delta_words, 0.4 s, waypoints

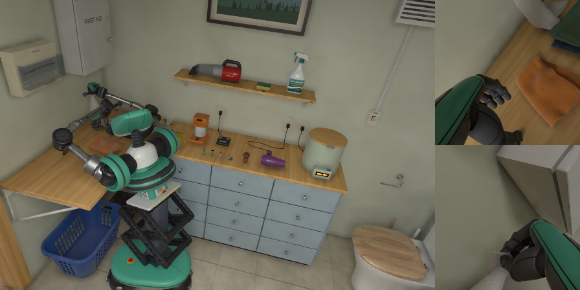R -820 853 1954, -42 75 52, -46 -67 59, 0, tips 16 46 121, 20 58 126, 4 55 125, -12 51 122, -28 53 109. L -629 948 1617, 7 100 -5, 84 -8 -54, 55, tips 15 -12 124, 21 -82 125, 4 -82 125, -13 -82 122, -28 -84 109. Base. Camera 2011, 5 52 85, 99 -10 0

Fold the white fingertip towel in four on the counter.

R left 2 up 7 near 11 ccw 1t501517492i500485494m501496498r500500500l500500500 L right 0 open 1t500499500i500500500m500500500r500500500l500501500 B500500500
